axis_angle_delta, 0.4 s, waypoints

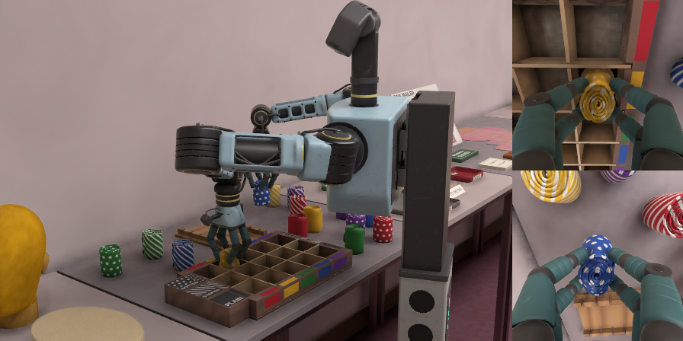R 454 -430 927, 0 0 -100, -89 46 0, 21, tips 19 -17 132, 19 19 132, -19 19 132, -19 -22 132. L 367 84 891, 0 0 -100, 93 -36 0, 22, tips 19 21 131, 19 -18 132, -19 -18 131, -19 18 132. Base. Camera -239 1597 1536, 32 -91 -25, -94 -33 -2

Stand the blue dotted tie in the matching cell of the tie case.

right position: 0.0 0.0 0.6; rotation: 0.04 1.00 0.03 0.3; gripper: 0.5; thumb: 0.0 0.3 -0.1; index: 0.0 -0.4 -0.1; middle: 0.0 -0.4 -0.1; ring: 0.0 0.9 -0.1
left position: 0.0 0.0 -0.2; rotation: -0.24 -0.95 0.19 0.1; gripper: 0.7; thumb: 0.0 -0.3 -0.1; index: 0.0 0.6 -0.2; middle: 0.0 0.6 -0.2; ring: 0.0 -0.7 -0.2
base: 0.0 0.0 0.0
